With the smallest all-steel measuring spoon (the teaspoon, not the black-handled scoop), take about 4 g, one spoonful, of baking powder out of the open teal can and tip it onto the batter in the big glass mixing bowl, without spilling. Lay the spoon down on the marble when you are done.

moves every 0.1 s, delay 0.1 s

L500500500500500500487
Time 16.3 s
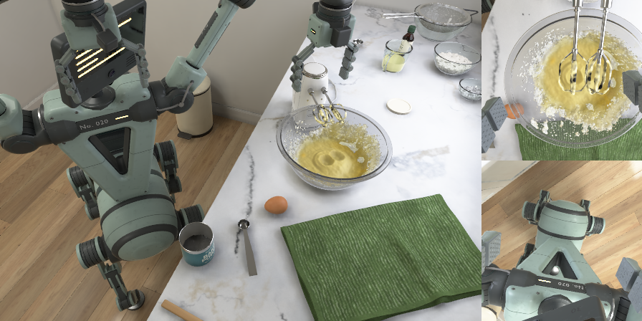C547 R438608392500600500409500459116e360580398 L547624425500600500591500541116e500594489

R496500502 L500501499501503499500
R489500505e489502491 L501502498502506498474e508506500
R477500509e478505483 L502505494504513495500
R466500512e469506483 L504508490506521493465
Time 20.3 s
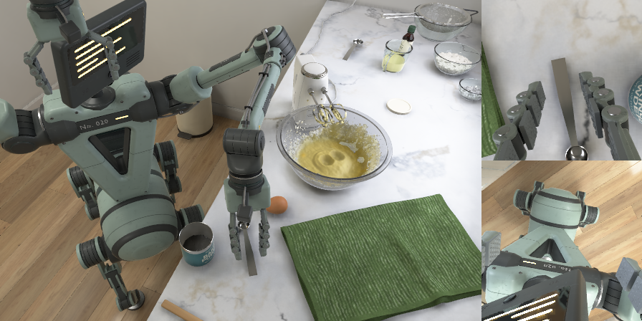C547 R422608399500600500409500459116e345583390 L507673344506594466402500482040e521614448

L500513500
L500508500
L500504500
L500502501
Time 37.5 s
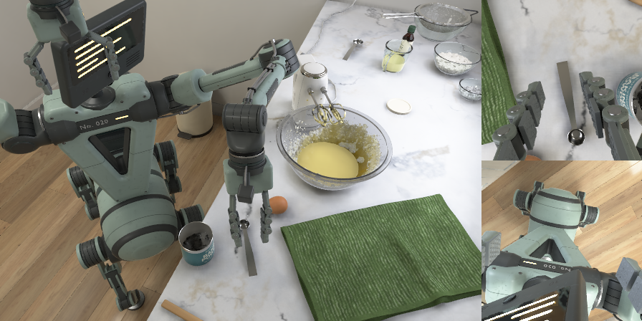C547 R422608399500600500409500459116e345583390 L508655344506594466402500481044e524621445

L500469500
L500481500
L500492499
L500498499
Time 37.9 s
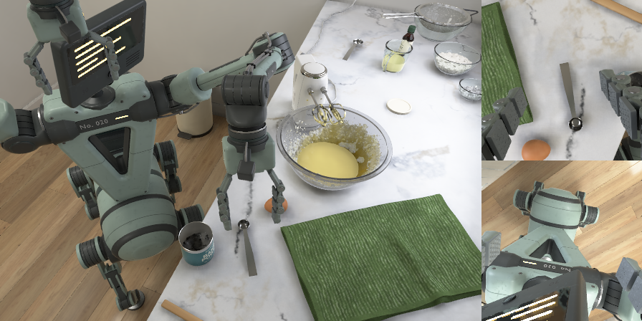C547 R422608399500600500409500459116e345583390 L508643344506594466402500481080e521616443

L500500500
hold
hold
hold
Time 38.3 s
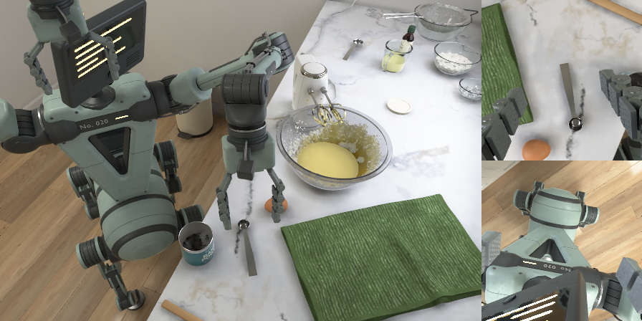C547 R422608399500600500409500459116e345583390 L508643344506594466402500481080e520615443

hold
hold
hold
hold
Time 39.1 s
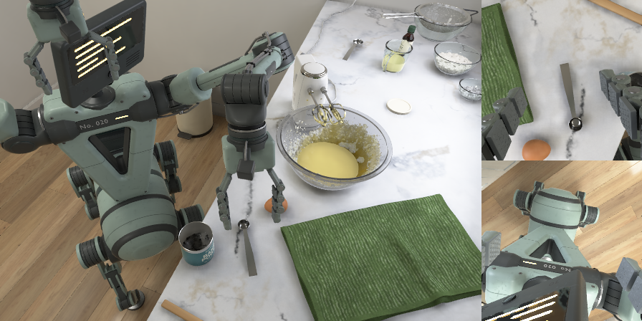C547 R422608399500600500409500459116e345583390 L508643344506594466402500481080e520615443

hold
hold
hold
hold
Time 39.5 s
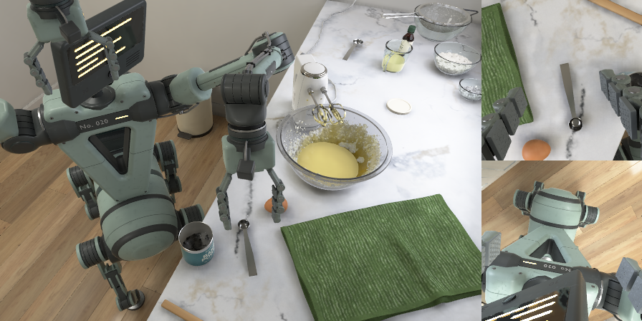C547 R422608399500600500409500459116e345583390 L508643344506594466402500481080e520615443

done
